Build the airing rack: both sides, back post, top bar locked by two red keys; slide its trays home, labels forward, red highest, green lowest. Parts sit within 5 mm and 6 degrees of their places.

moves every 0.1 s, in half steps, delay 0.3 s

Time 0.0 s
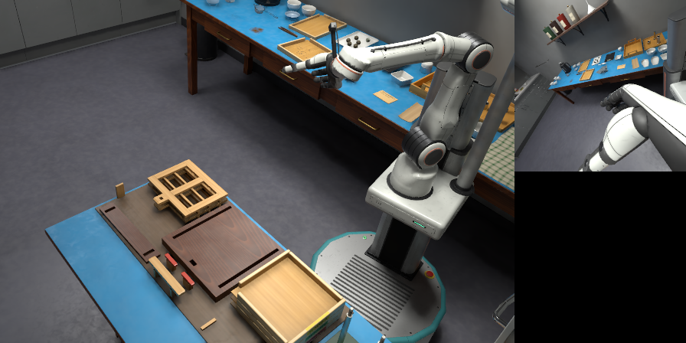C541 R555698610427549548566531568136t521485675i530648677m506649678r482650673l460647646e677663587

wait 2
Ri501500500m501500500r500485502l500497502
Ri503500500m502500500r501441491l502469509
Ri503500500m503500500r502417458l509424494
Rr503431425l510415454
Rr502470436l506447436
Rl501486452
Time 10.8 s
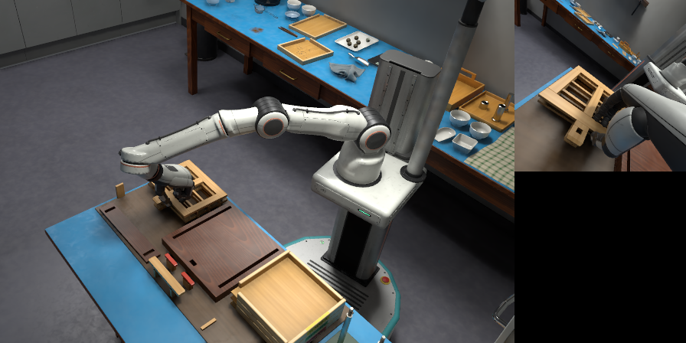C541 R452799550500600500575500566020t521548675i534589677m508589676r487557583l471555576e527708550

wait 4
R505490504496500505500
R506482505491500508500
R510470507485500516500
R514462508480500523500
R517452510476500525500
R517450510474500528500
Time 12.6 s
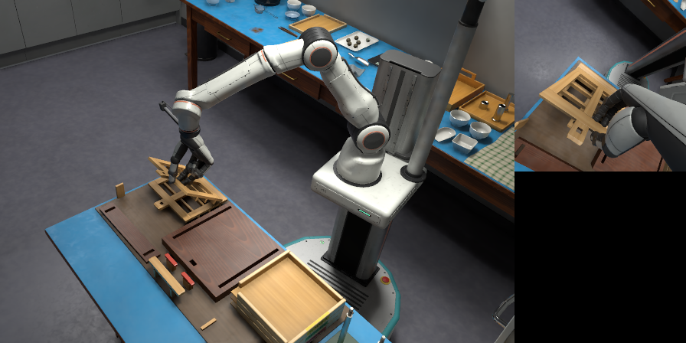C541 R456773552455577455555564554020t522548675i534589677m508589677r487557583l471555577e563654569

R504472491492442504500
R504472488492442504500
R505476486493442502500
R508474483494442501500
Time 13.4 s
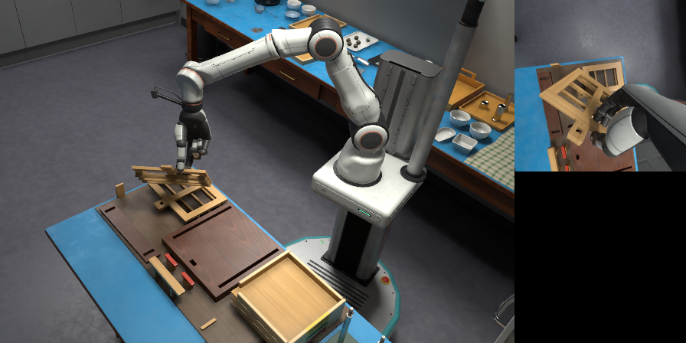C541 R461759547503563423498578563020t522548675i534589678m508589677r487557583l471555577e560656573

R512478471499442502500
R513478470500444500500
R514478468500442500500
R516480465499442502500
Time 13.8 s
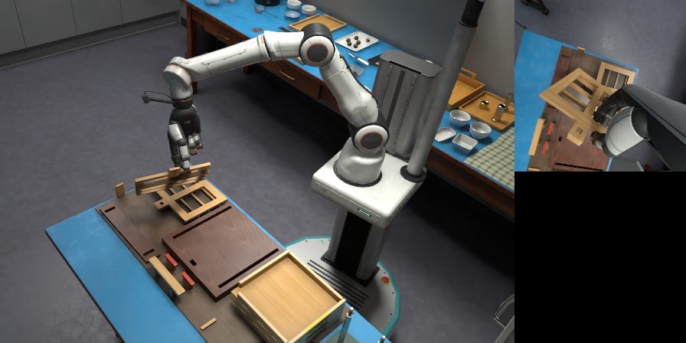C541 R464754542536563431471578556020t522548675i534589678m508589677r487557583l471555577e554660571

R516480465497444500500
R518480463497442500500
R519482462500442500500
R523482460500442500500
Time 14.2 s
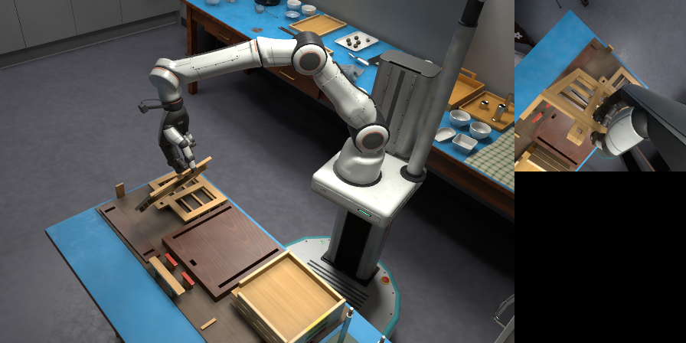C541 R469750536562563453450577539020t522548675i534589678m508589677r487557583l471554577e549665566

R526482459497444500500
R526484459497444500500
R524486461500444500500
R526486459500444497500
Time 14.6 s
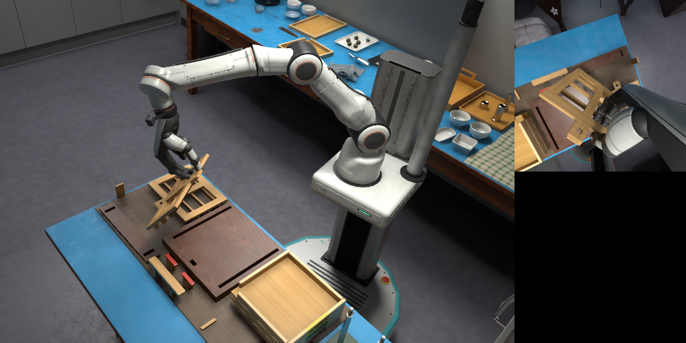C541 R474746529576563485438578513020t522548675i534589678m508589677r487557583l471554577e547668559

R530486457499442494500
R530490460502444491500
R531492458503444490500
R531492456504444491500
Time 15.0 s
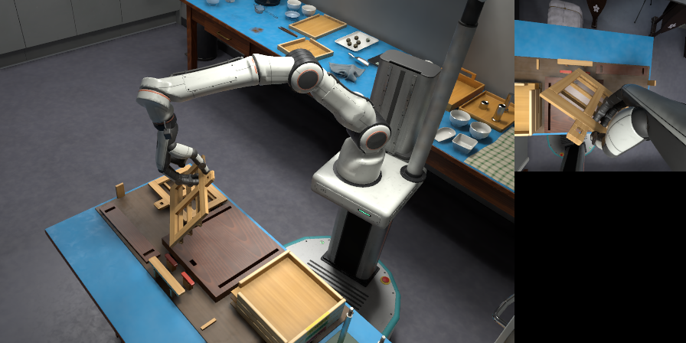C541 R479744522576562519439578486020t522548675i534589678m508589677r487557583l471554577e547671550

R532494457506446489500
R534494458508446489500
R534496461511446488500
R537498458513444490500
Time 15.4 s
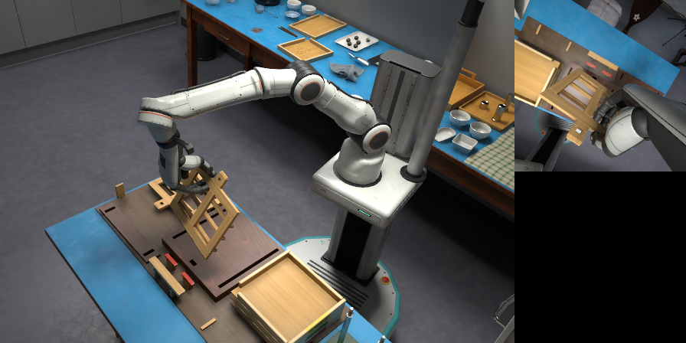C541 R485742514564556552456583466020t522548675i534589678m508589677r487557583l471554577e548675540

R537500460514446491500
R539502462516448492500
R539502462518446493500
R540504463519446494500
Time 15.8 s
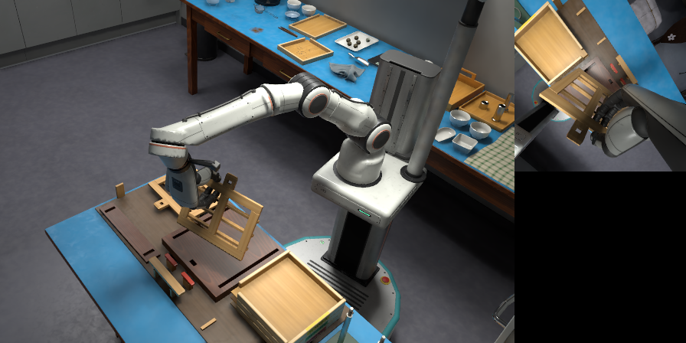C541 R491741506540546580478589460020t522548675i534589678m508589677r487557583l471554577e552677529

R539506464520446497500
R541508466520446500500
R541510466519448502500
R540512467519448504500
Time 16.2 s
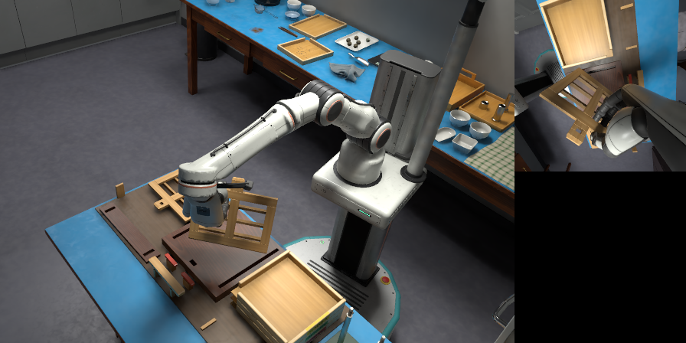C541 R497742499505532595497595468020t522548675i534589678m508589677r487557583l471554577e562675521

R540514470521448506500
R540518470521448508500
R539522472518448509500
R540530467514460508500
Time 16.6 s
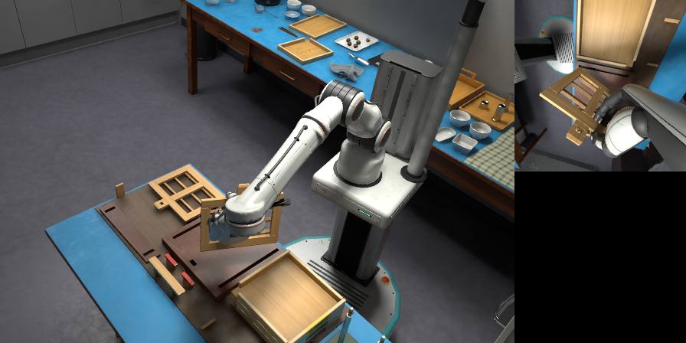C541 R503744491465516592504599485020t522548675i534589678m508589677r487557583l471554577e575670516

R540542460506476505500
R529548464502490501500
R517542480
R506526495
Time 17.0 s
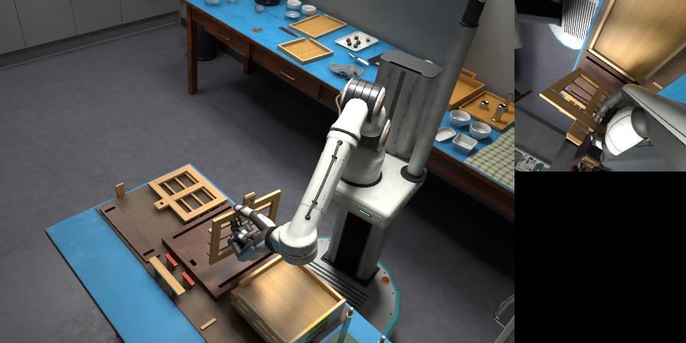C541 R510749482436500577499600499020t522548675i534589678m508589677r487557583l471554577e585668513

R502510501
R500498503
hold
hold
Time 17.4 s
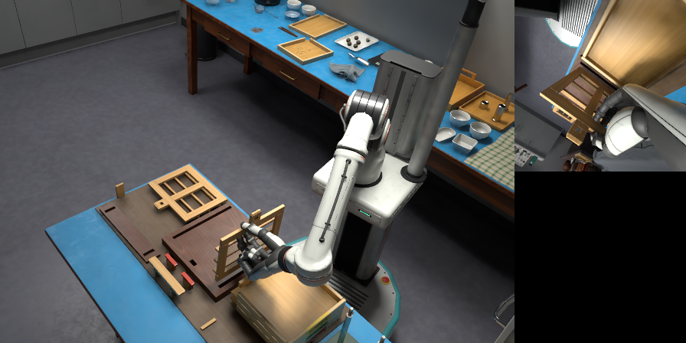C541 R513757478434500575499600499020t522548675i534589678m508589677r487557583l471554577e585672509

hold
R499498504
R498498506
hold
hold
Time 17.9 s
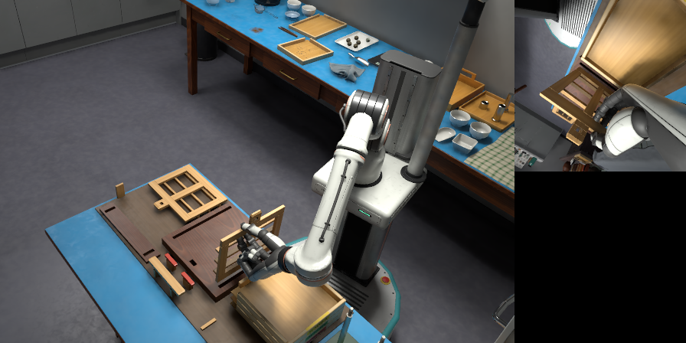C541 R514757478434500575499600499020t522548675i534589678m508589677r487557583l471554577e585672509

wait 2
R502500504500502497500
R505504506498502496500
R505506506495502496500
R504508505497502498500
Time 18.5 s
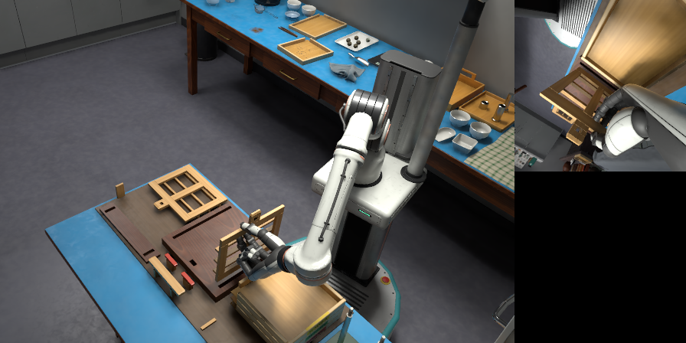C541 R513757478434501575500600499020t522548675i534589678m508589677r487557583l471554577e585672509

R500508503
R500510503
R500508503
R501508506
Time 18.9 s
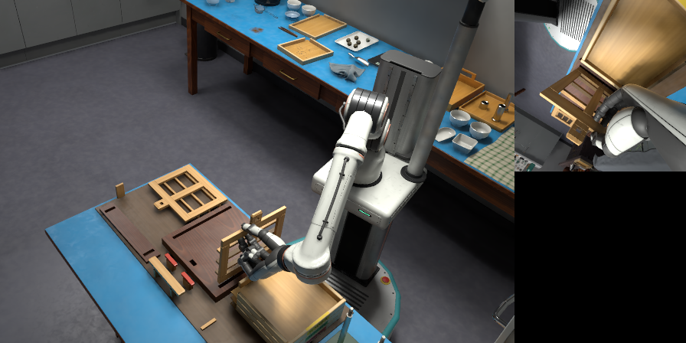C541 R514759479436504576502600497020t522548675i534589678m508589677r487557583l471554577e585672510

R502508507
R505506506
R504504505501500498500
R500506503502500497500
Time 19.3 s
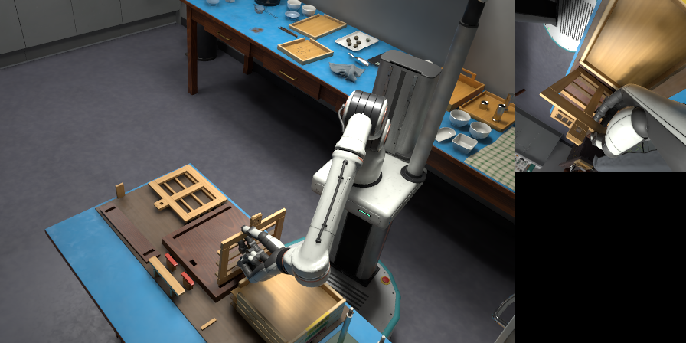C541 R514762479436503576502600497020t522548675i534589678m508589677r487557583l471554577e584672509

R497508500502500497500
R496510499502500497500
R497508500
R497508500501500498500
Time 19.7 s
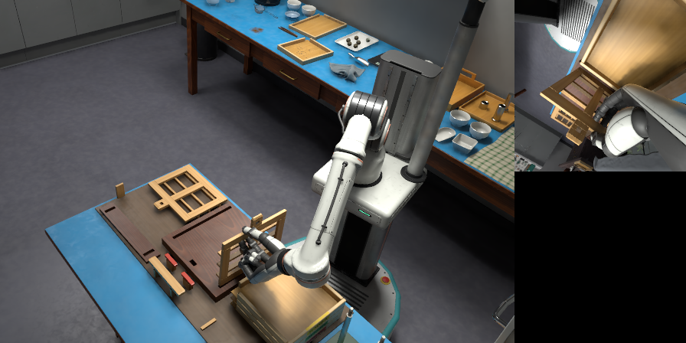C541 R515763479436503576503600498020t522548675i534590678m508589677r487557583l471554577e584673508

R497508500
R497510500501500498500
R497508500
R499508502
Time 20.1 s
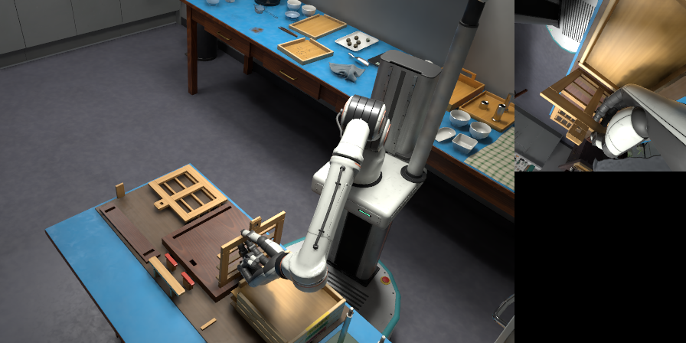C541 R514766479436503577504600499020t522548675i534589678m508589677r487557583l471554577e583675507

R499508502
R499506502
hold
hold
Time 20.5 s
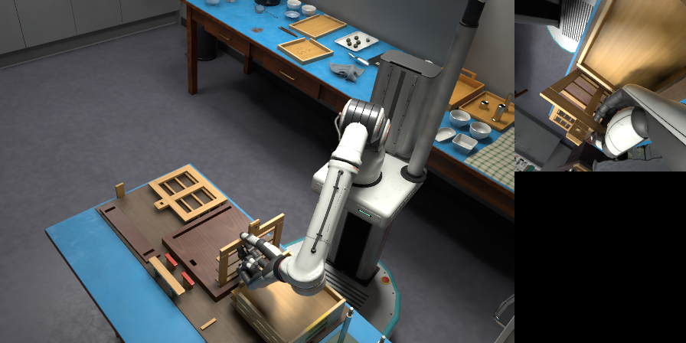C541 R514768478436503577505600499020t522548675i534589678m508589677r487557583l471554577e582677506

Rt501520493i498489497m500490496l500499500
Rt500505499i500497499m500498499l500500501
Rt500499500i500501500m500501500l500501500
Rt500499500i500501500m500501500l501501500
Rt500499500i500502500m500502500l501500500
Rt500498500i500502500m500502500
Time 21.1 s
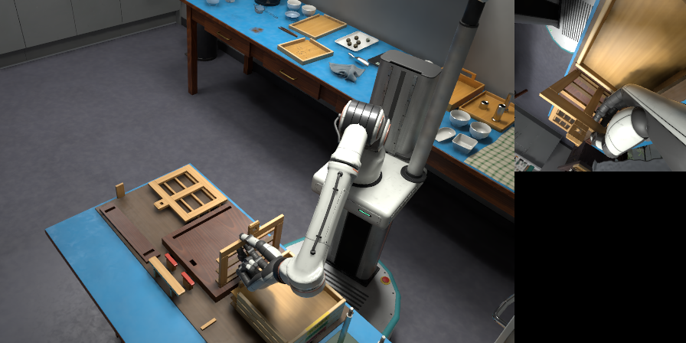C541 R514769478436503577505600500022t522546676i534590678m508590677r486557583l470554577e582677506

Rt500497500i500503500m500503500
Ri500502500m500501500
Rt500496500m500501500r500499503l500500502
Rt500496500m500501500r500500505
Rt500497501m500502501r500499505l500501505
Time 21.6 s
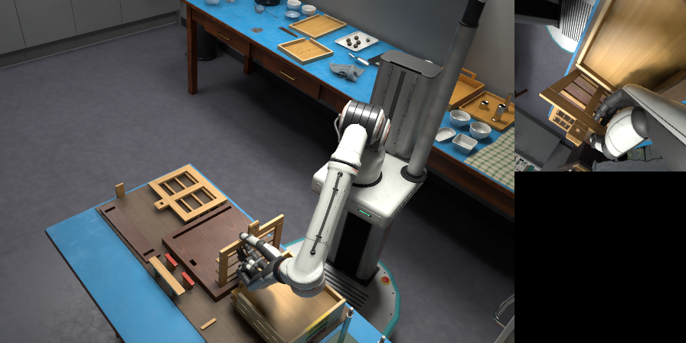C541 R514769478436503577505600500029t522543676i534594678m509593677r486558583l470555576e582677506

Rt500498501i500501500l500501504
Rr499500503l500501504
Rr499500503
Rr500500503l501500502
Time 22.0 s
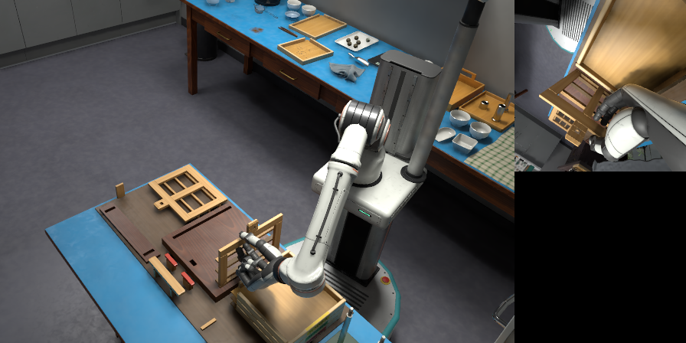C541 R514769478436503577505600500034t522539676i534594678m509595678r487556589l470555581e582677506

Rr500500503l501500502
R503498500
R515498486
R527492470499502502500
R536476455495512506500
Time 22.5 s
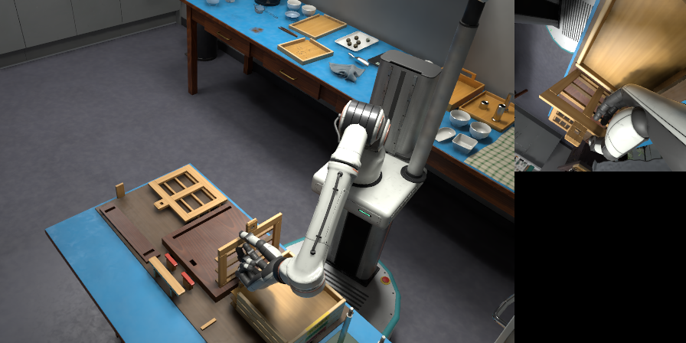C541 R514769478436503577505600500035t522538677i534595678m509595678r486556593l470555585e582677505

R536462452488526513500
R521458466479542524500
R503456480476554532500
R489458494475560536500
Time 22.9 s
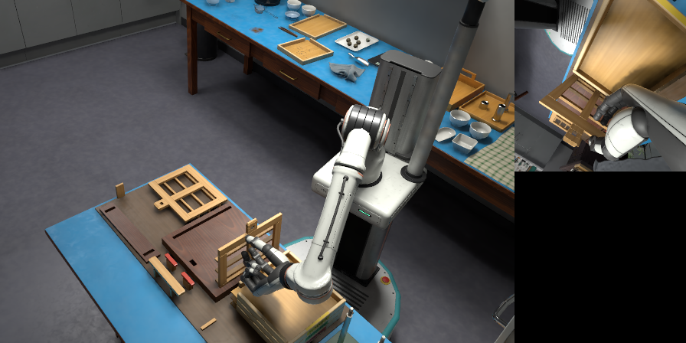C541 R520765470441504580501600496035t522538677i534595678m509595678r486557593l470555585e585681502

R481464506478560536500
R475466516480560537500
R469470524481562538500
R464474531482560537500
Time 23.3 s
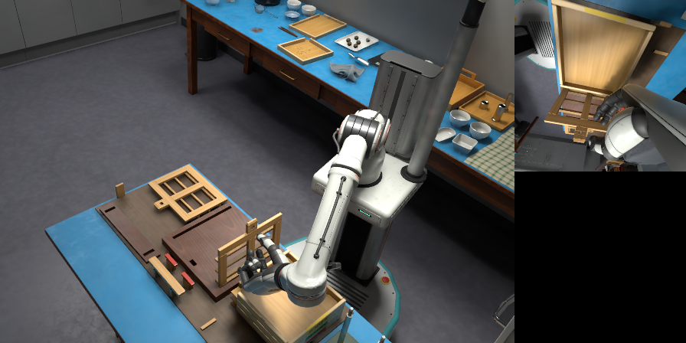C541 R523757467475510596474595483035t522538677i534595678m509595678r486557593l470555585e579686501

R461476536485558536500
R459478544487560538500
R454482551488562539500
R455486554490560537500
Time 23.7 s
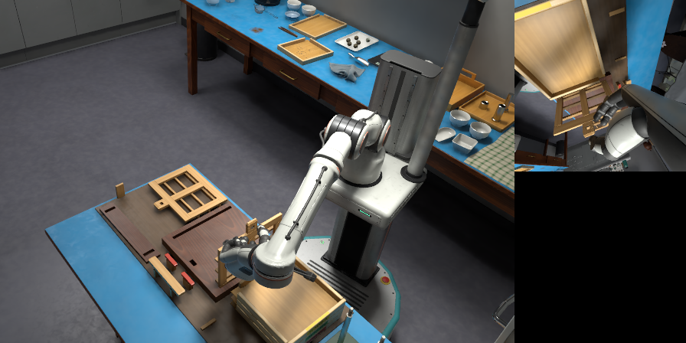C541 R518752471516524596442581489035t522538677i534595678m509595678r486557593l470555585e571687504

R452488557491560538500
R450490563494560538500
R449496564497560538500
R448498569498562539500
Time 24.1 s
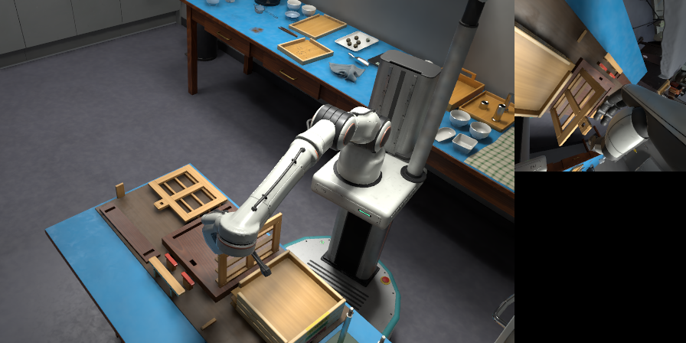C541 R510749481549542576422561516035t522538677i534595678m509595678r486557593l470555585e563683513

R451502568500560537500
R449504572501560536500
R449508574502560534500
R448512576504562535500
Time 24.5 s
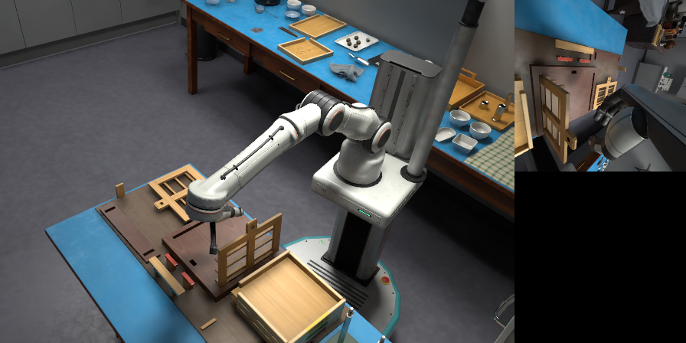C541 R499750493564561547424539552035t522538677i534595678m509595678r486557593l470555585e557679522

R449516574506562535500
R449520574509562534500
R450524577509562534500
R449530579512564534500
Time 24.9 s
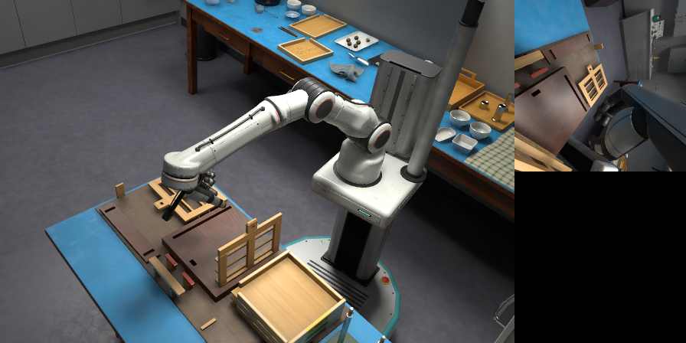C541 R487753508561578517450521584035t522538677i534595678m509595678r486557593l470555585e551677532

R451534576512564531500
R452540571513562530500
R455546571516562529500
R454554568516564529500
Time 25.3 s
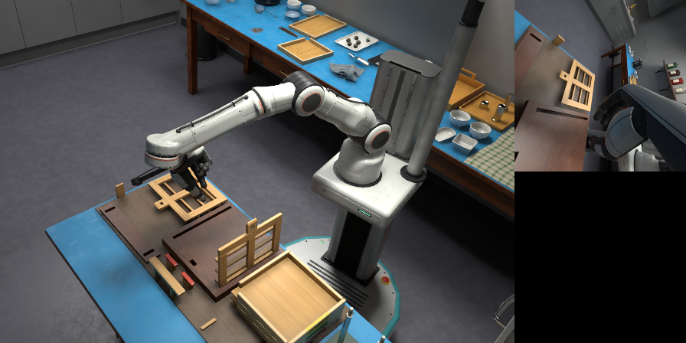C541 R474760523542591497493507600035t522538677i534595678m509595678r486557593l470555585e544680540

R455564566516564529500
R460572560516562525500
R464578551516558522500
R474584538512542517500
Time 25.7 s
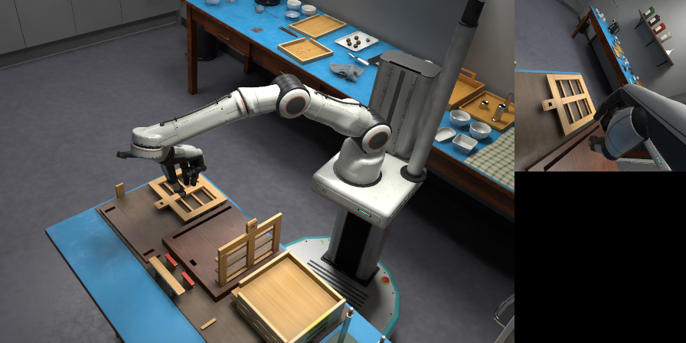C541 R462772538518598492541500591035t522538677i534595678m509595678r486557593l470555585e535689546

R482580527508528513500
R490562513502514507500
R496540505
R500518503
